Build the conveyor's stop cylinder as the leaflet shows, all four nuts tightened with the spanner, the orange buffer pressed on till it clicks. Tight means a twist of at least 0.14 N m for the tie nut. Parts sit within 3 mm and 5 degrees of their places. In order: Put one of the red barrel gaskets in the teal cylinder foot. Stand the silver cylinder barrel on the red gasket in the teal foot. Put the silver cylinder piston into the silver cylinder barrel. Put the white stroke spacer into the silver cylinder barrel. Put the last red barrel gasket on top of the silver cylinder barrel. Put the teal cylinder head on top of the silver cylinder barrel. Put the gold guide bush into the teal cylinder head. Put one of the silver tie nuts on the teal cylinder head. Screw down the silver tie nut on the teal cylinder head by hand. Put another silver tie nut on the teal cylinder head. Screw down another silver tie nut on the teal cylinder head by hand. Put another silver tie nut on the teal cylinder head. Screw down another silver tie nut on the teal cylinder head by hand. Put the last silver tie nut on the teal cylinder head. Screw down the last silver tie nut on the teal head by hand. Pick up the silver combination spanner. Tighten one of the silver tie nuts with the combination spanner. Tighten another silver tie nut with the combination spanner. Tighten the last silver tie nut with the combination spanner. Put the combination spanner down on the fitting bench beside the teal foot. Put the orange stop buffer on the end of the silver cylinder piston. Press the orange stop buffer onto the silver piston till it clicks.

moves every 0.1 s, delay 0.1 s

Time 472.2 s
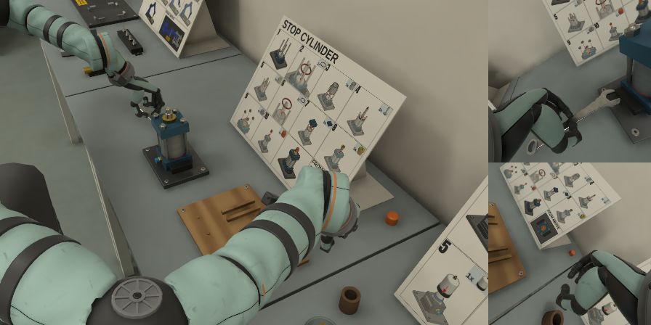C540 R536646371500600500568500573006t515526591i515553592m506536562e475588298 L441661487504596474424485436003t514473590i515452593m506462553e355601515

L499494500
L499488500501499500500
L500480500501497499500
L500472500500496499500
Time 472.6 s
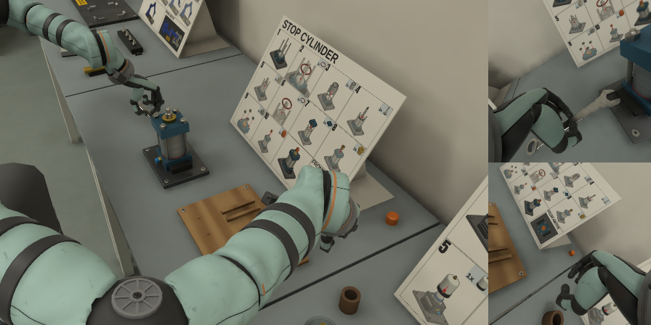C540 R536646371500600500568500573006t515526591i515553592m506536562e475588298 L442657487505597475426487434003t514473590i515452593m506462553e355599516

L499467500500495500500
L500465500500495500500
L504469496500495499500t501495497i501506496
L507476491500495499500
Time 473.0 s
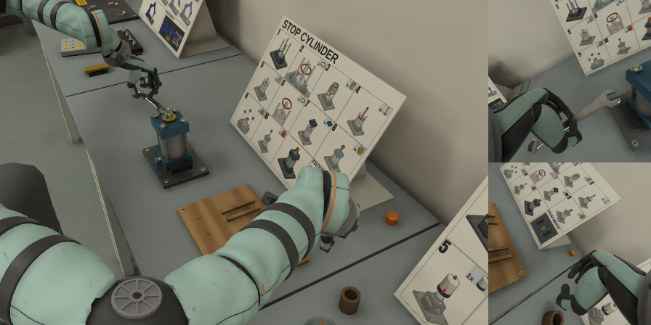C540 R536646371500600500568500573006t515526591i515553592m506536562e475588298 L442643486508597475431487429003t514473590i515452593m506462553e357591516

L507485490
L506493492500498500500
L503497496
hold
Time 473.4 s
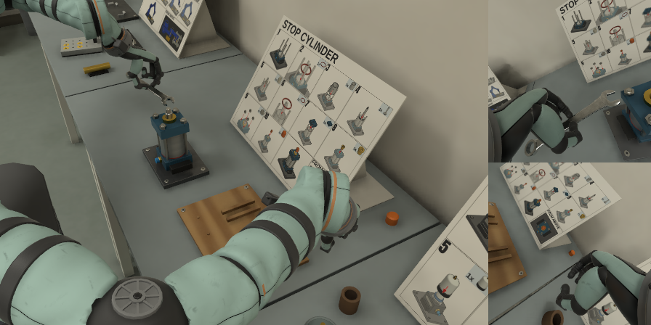C540 R537647371500600500568500573006t515526591i515553592m506536562e475588298 L445639483509597475434487426003t515474590i515453592m506462553e362591516

hold
L499500499498500500500
L500501498497500500500
L501501497496499501500
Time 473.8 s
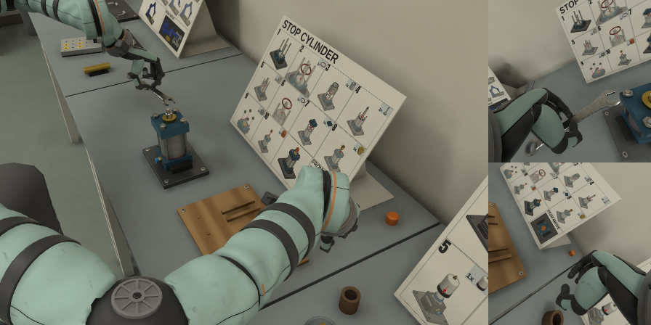C540 R536646371500600500568500573006t515526591i515553592m506536562e475588298 L446640483509596473434485427003t515474590i515453592m506462553e362592516

L501502497496499501500
L501501497
L501500496
L501500496
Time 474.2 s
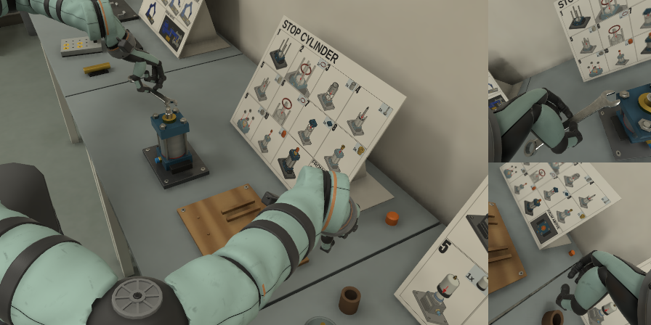C540 R536647371500600500568500573006t515526591i515553592m506536562e475588298 L446641481508595470435482427003t515474590i515453591m506462553e363593516

L500501497
L500501498
L499501499
L499501499
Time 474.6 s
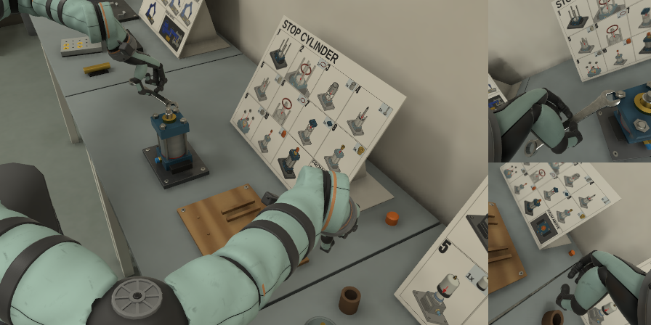C540 R536647371500600500568500573006t515526591i515553592m506536562e475588298 L447642480508595470435482427003t515474590i515453591m506462553e364594516

L500500499
L502499501500503500500
L503499502500506500500
L502499501
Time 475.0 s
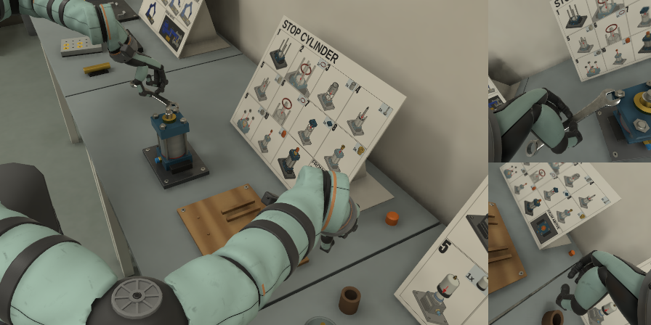C540 R536646371500600500568500573006t515526591i515553592m506536562e475588298 L448643481506595469431482430003t515474590i516453591m506462553e364594516

L500498498
L496498494500494499500
L493498492500488499500
L495498493500491500500
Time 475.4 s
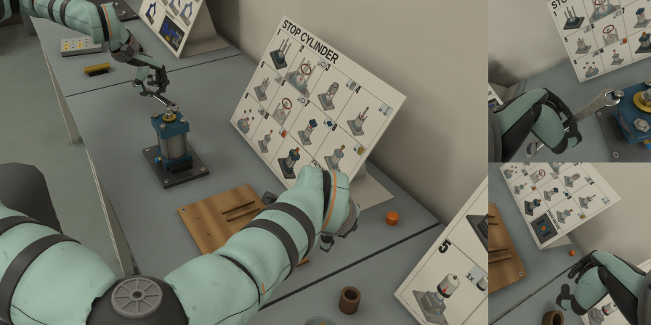C540 R536646371500600500568500573006t515526591i515553592m506536562e475588298 L447642479510595470437482424003t514473590i516453591m506462553e364594516

L499499496500498501500i501504498
L504499499500505500500
L507498502500510500500
L505498501500507500500
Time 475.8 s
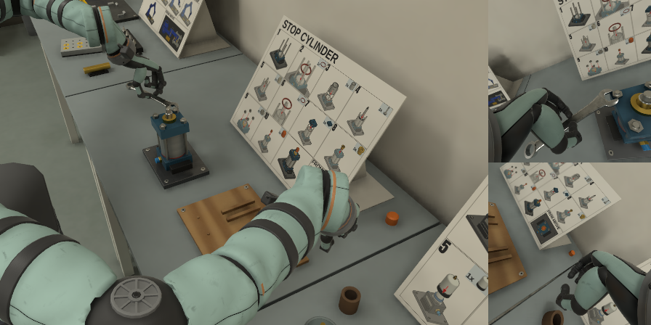C540 R536646371500600500568500573006t515526591i515553592m506536562e475588298 L447643479508595470435482426003t514473590i516453591m506462553e365595516

L502498498
L499498494500496500500
L497498492500493500500
L499498493
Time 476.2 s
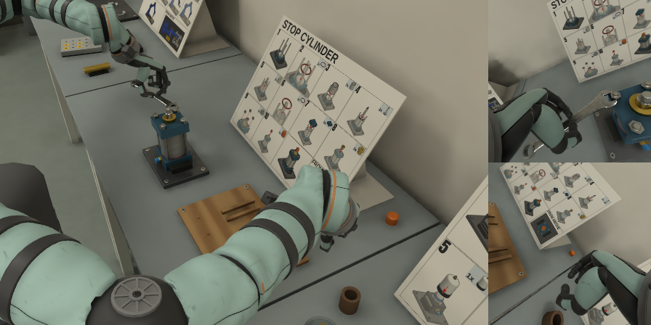C540 R536646371500600500568500573006t515526591i515553592m506536562e475588298 L448642478508595470436482425003t514473590i516453591m506462553e366595515

hold
L502499497500501500500
L502499498500502500500
L501498498
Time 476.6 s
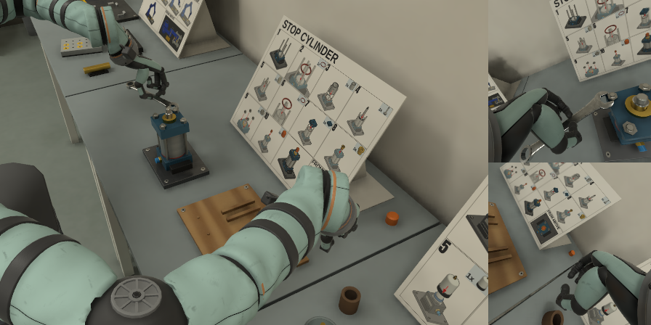C540 R536646371500600500568500573006t515526591i515553592m506536562e475588298 L449643477508595469435482426003t514473590i516453591m506462553e367595515

hold
L500498498
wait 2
L499498499
L499498500
L498499501
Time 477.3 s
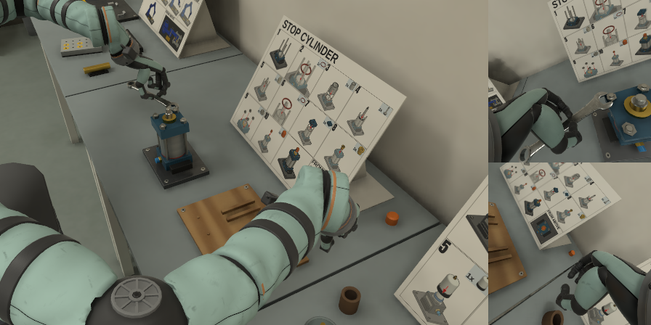C540 R536646371500600500568500573006t515526591i515553592m506536562e475588298 L449642477508595469435482426003t514474590i516453591m506462553e367595515

hold
L496499498501496500500
L493499496501491500500
L492499494500488500500
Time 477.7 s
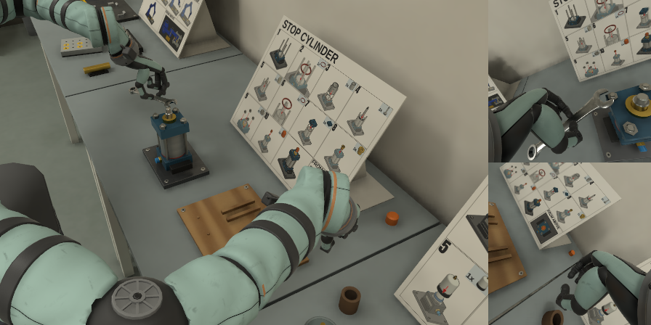C540 R536647371500600500568500573006t515526591i515553592m506536562e475588298 L447643477510595471440482422003t515474590i516453591m506462553e367595515

L493499493500487500500
L494499494500488500500
L495499494500491500500
L497499497500495500500
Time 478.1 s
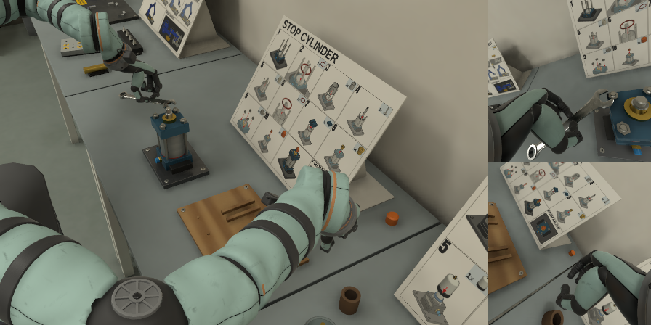C540 R536647371500600500568500573006t515526591i515553592m506536562e475588298 L445643475515595472454482413003t515474590i516453591m506462553e371595515

L498498499
hold
hold
L499499503500501501500
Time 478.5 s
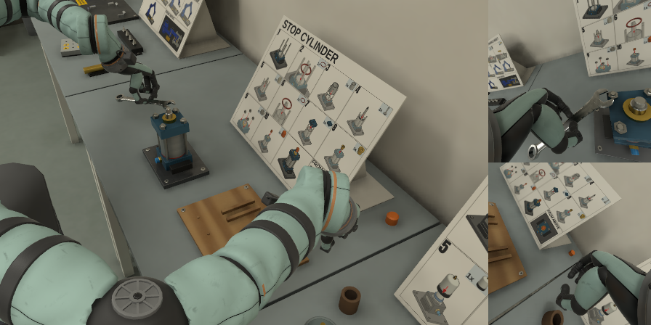C540 R536646371500600500568500573006t515526591i515553592m506536562e475588298 L445643474516595473456482412003t515474590i516453591m506462553e371595514

L498499506501504502500
L497499511502507503500
L497499516502510504500t501493497i500504499
L496503519502513505500
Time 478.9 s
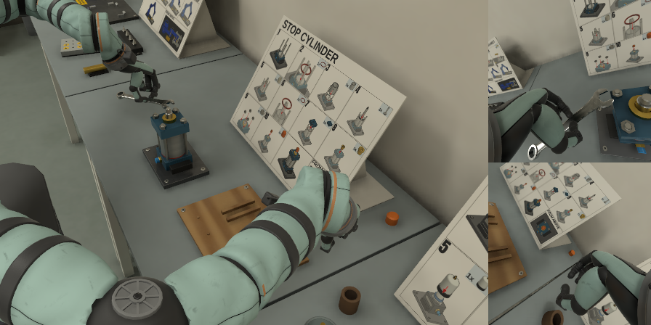C540 R536647371500600500568500573006t515526591i515553592m506536562e475588298 L444643479508596474448482417003t515474590i516453591m506462553e368593515

L496508519503514505500
L497517514503513505500
L498527507503512505500
L500533502503511504500
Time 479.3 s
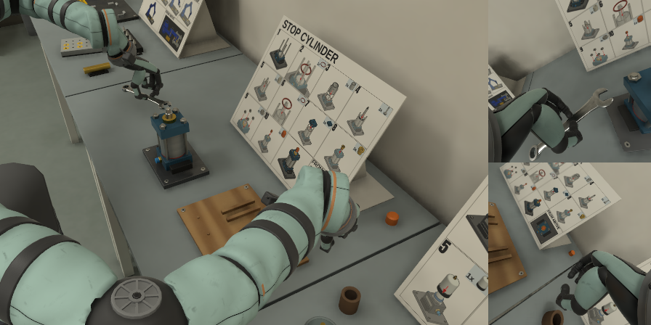C540 R536646371500600500568500573006t515526591i515553592m506536562e475588298 L443650485496597477435480427003t515473591i515453592m506462553e364597515

L501534499502509503500
L500532498502507502500
L499527498502506502500
L499520499
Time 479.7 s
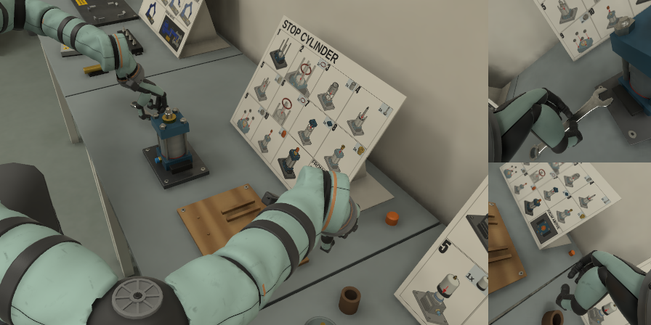C540 R536647371500600500568500573006t515526591i515553592m506536562e475588298 L443667485488597481426478436003t515473591i515453592m506462553e366605513

L499514499501501500500
L499510499
L499507499
L499503500
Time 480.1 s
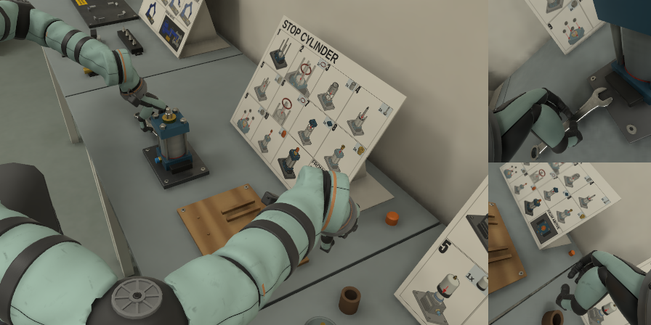C540 R536646371500600500568500573006t515526591i515553592m506536562e475588298 L443672485487598482426479437003t515473590i515453592m506462553e366608512

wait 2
Lt501495498i501504498
L499500500t500498499i500501499
Lt500501500i500499500
Lt500501500
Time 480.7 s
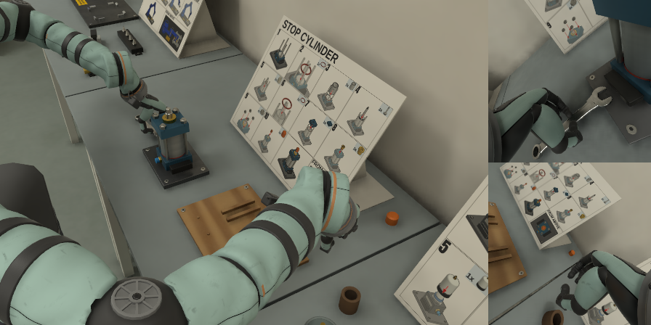C540 R536647371500600500568500573006t515526591i515553592m506536562e475588298 L443672485488598482426479437005t515474590i515452592m506462553e366608512

L499498500501501499500t500502500i500498500
L498496500502501497500t500503500i500497500
L497492500503502494500t500506500i499492500m500500501
L497488500505503492500t499506501i498491500m500501505
L496487501506504492500t499503501i499493500m500501506
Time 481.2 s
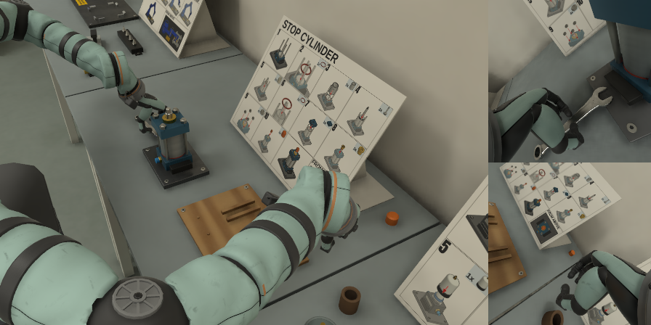C540 R537647371500600500568500573006t515526591i515553592m506536562e475588298 L443670485493599486423486438011t515478590i515447592m506462554e363608513

L494488504506504492500m500501506
L495491503504503494500m500500505
L497494503502502496500
L498497502
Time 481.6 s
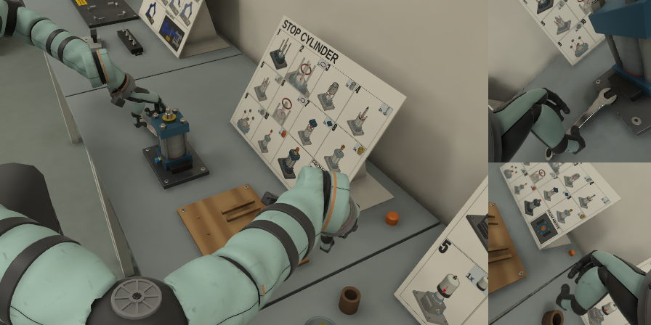C540 R536646371500600500568500573006t515526591i515553592m506536562e475588298 L442666487503600494419499441015t514480591i514441592m506464561e358606514

hold
hold
hold
Lt500502503i500497504m499500504
Lt501509510i501487511m499498518
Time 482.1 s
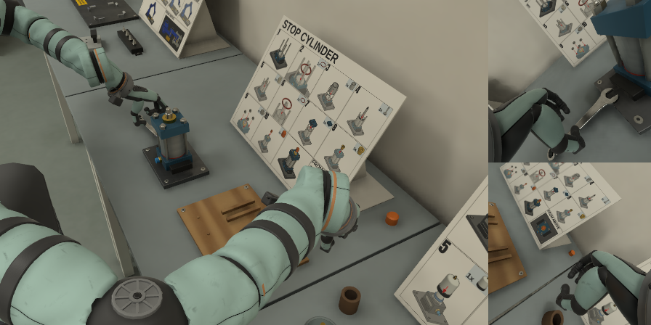C540 R536646371500600500568500573006t515526591i515553592m506536562e475588298 L441666487504600494419500442016t514481591i514441593m505464563e357606514

Lt502520514i502477513m498480536
Lt501524510i504475508m500454538
Lt499521503i504485502m501454525
Lt498512499i504495500m502468509
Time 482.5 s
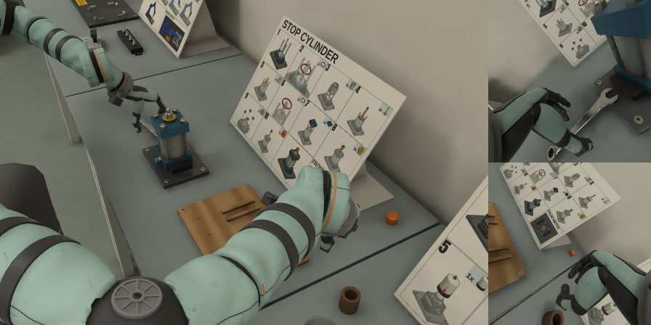C540 R536646371500600500568500573006t515526591i515553592m506536562e475588298 L441666487504600494419500442071t515504605i517414605m504427605e357606514

Lt498507498i503497499m501483500
Lt499503499
hold
hold
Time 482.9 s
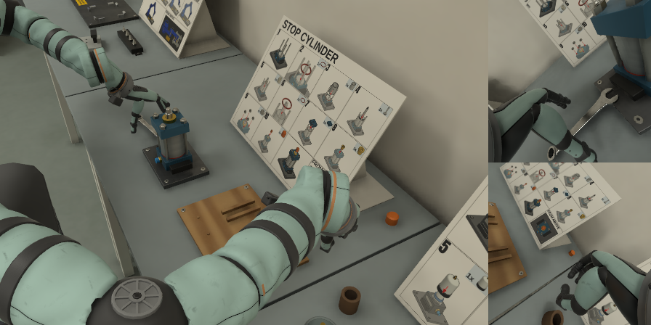C540 R536646371500600500568500573006t515526591i515553592m506536562e475588298 L441666487504600494419500442081t513510603i520414605m505411605e357606514

hold
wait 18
L499500499t500493501i500502500m500502500
L499502499t500487501i500508500m500508500
L499503500t499484501i500511500m500512500
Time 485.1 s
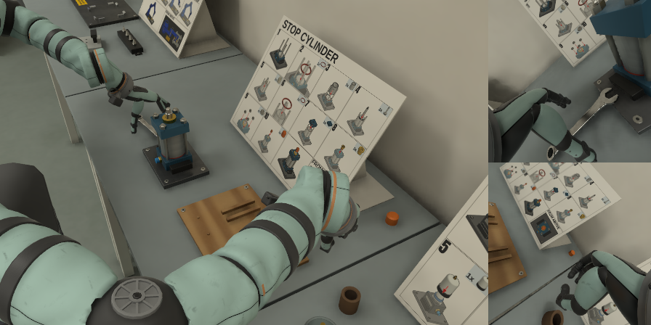C540 R536646371500600500568500573006t515526591i515553592m506536562e475588298 L441666487504600494419500442077t513505604i520416606m505413605e357606514

L498504500t499486500m500512500
L498504499t500486500i500509499m500512500
L499504499t500486500i500511500m500512500
L499504500501500500500t500487500i500512500m500512500
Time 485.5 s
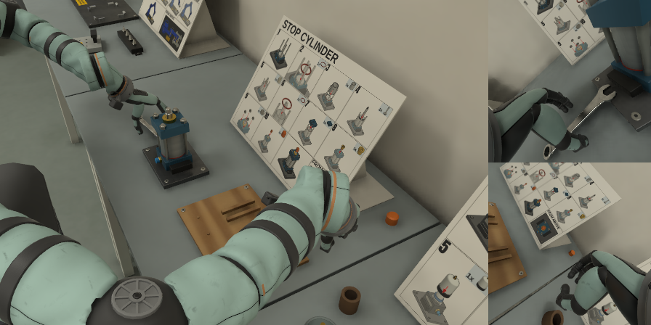C540 R536646371500600500568500573006t515526591i515553592m506536562e475588298 L441669487504600494419500442042t513485604i520431605m505430605e357608513

L499503500t500496500i500512500m500512500
Lt500498500i500505500m500507500
Lt500498500i500505500m500505500
Li500503500m500504500
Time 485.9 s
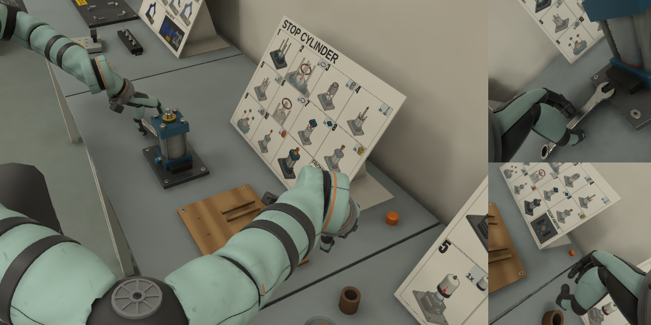C540 R536646371500600500568500573006t515526591i515553592m506536562e475588298 L441670487504600495419500442029t513481604i520440605m505440605e357609513

Lt500499500i500501500m500501500
Lt501491498i500505499m500506498
Lt500498500i500501500m500501500
Lt500495499i500503499m500503499
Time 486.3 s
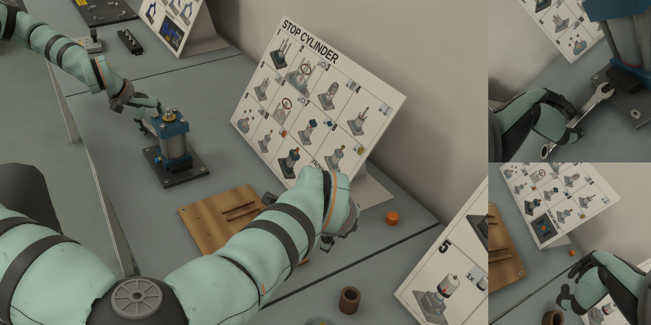C540 R536646371500600500568500573006t515526591i515553592m506536562e475588298 L441670487504600495419500442020t513476604i520443605m505444605e357609513

Lt500500501i500503500m500503501
Lt500498501
Li500503501m500504501
Lt500496500i500503500m500505500
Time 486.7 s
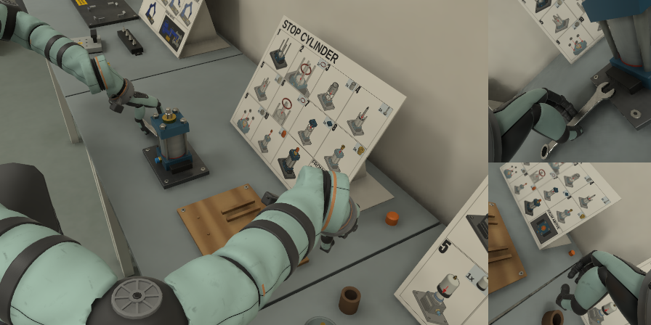C540 R536646371500600500568500573006t515526591i515553592m506536562e475588298 L441670487504600495419500442016t513475605i520446605m505447605e357609513

Lt500495500i500504500m500505500
Lt500495500i500505500m500505500
Lt500501500m500500499
Lt500497499i500500499m500502499
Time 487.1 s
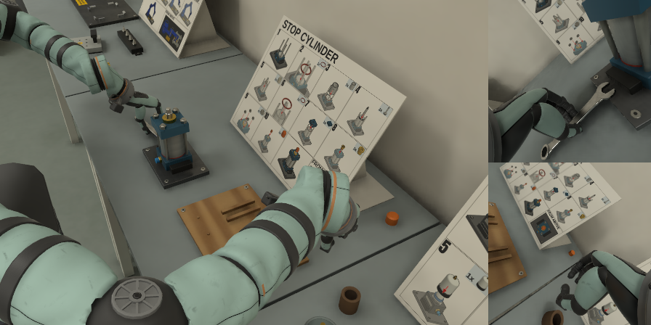C540 R536646371500600500568500573006t515526591i515553592m506536562e475588298 L441670487504600495419500442011t513473605i520450606m505450606e357609513

Lt500492497i499501499m500504498
Lt501488496i499502498m500505498
Li499504499
Lm500505498
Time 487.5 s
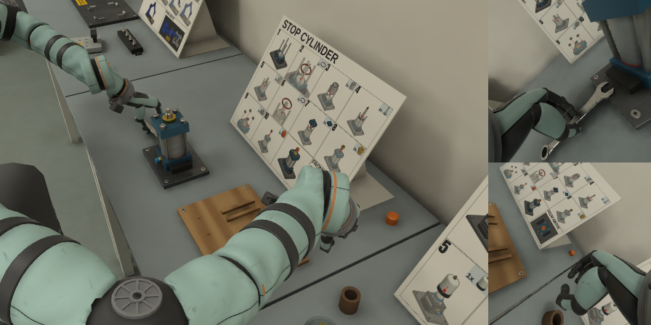C540 R536647371500600500568500573006t515526591i515553592m506536562e475588298 L441670487504600495419500442009t513471604i520449605m505450605e357609513

Lt501491498
hold
hold
hold
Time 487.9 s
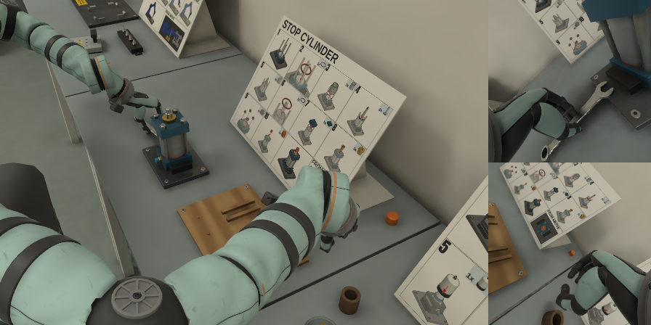C540 R536646371500600500568500573006t515526591i515553592m506536562e475588298 L441670487504600495419500442009t513472605i520449605m506450605e357609513

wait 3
L499495499t500489496i500505498m499506497
L499490500t500488496m499507497
L498487501i499506498
L497485503
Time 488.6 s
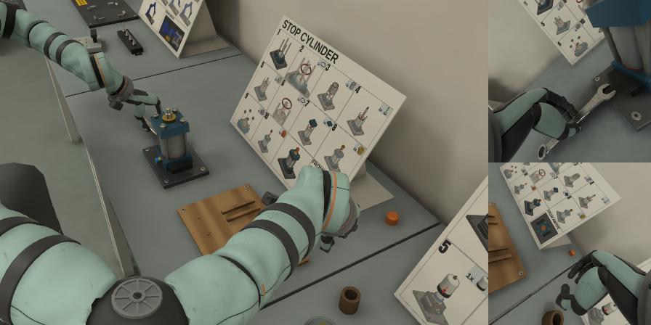C540 R536647371500600500568500573006t515526591i515553592m506536562e475588298 L441667487504600495419500442009t513471604i520450605m505450605e357607514

L496485504t501488496
L497488503
L498493502
hold
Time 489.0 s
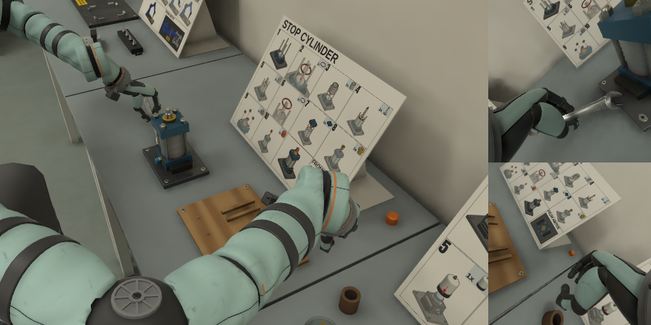C540 R536646371500600500568500573006t515526591i515553592m506536562e475588298 L440662488504600495419500442000t513463602i519453604m505456603e356603515

Lt500497499
hold
hold
L498499501t500498500
L496500503m500501500
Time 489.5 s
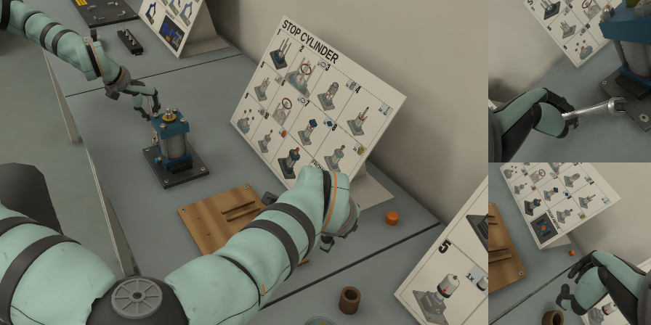C540 R536647371500600500568500573006t515526591i515553592m506536562e475588298 L440663489504600495419500442000t513463602i519453604m505456603e355603515

L494502506
L493503508i500502500m500502500
L494504508t501497499
L495505506501500501500
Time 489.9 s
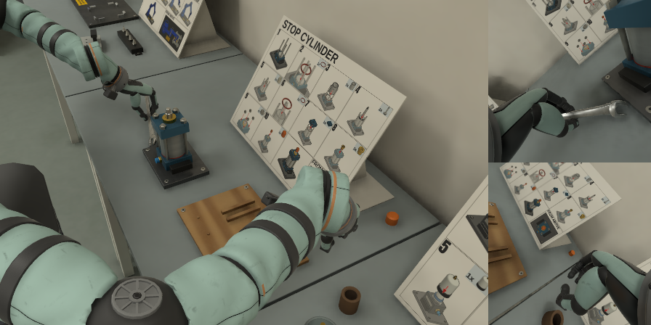C540 R536646371500600500568500573006t515526591i515553592m506536562e475588298 L437665492504600495419500442000t513463603i519454604m505456604e352602515

L495506504502500501500
L496507503502500501500
L496508503502500502500
L497507503502500502500
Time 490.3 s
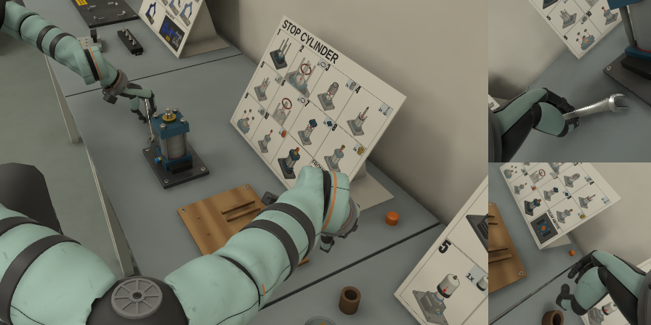C540 R536646371500600500568500573006t515526591i515553592m506536562e475588298 L436669494501600498419500442000t514463603i519454604m505456604e352604514

L497505503502500501500t500497499
L497503502
L498501501501500500500
hold
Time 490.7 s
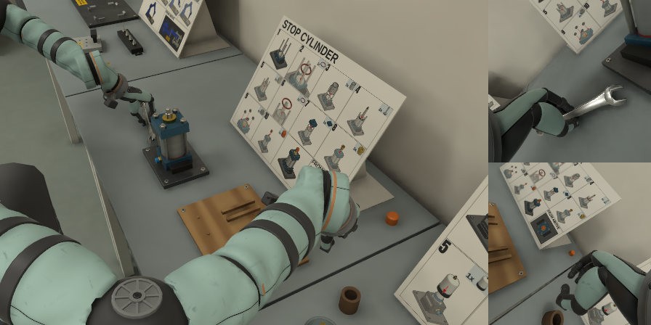C540 R536646371500600500568500573006t515526591i515553592m506536562e475588298 L435671495500600500419500442000t513463603i519454604m505456604e352605514

hold
hold
Lt500505501i501495501m500495501
Lt499519503i502484502m500487502
Lt499526502i501481501m500478501
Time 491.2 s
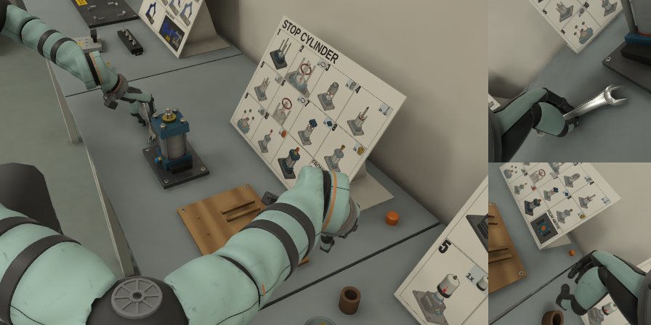C540 R536646371500600500568500573006t515526591i515553592m506536562e475588298 L435670495500600500419500442004t513468604i520450605m505452605e352605514

Lt499525501i502479501
Li499483499m500482499
Lt500511499i499492499m500491500
hold
